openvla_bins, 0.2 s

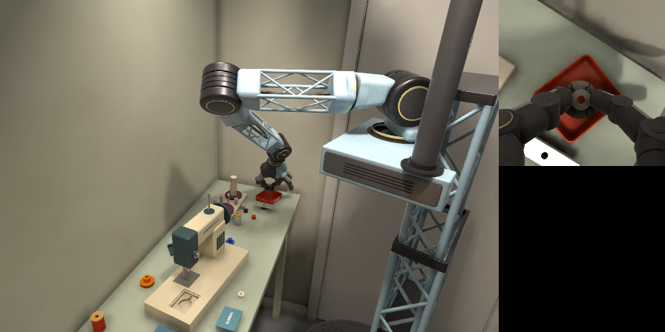R 95 83 1574, -7 57 82, 98 -11 17, 16, tips 0 -21 175, 30 105 173, 0 17 178, -30 95 176. Camera 817, 3 -91 -42

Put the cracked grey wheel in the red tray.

130 128 128 129 129 128 2 128 128 128 128 128 128 128 128 128 128 128 128
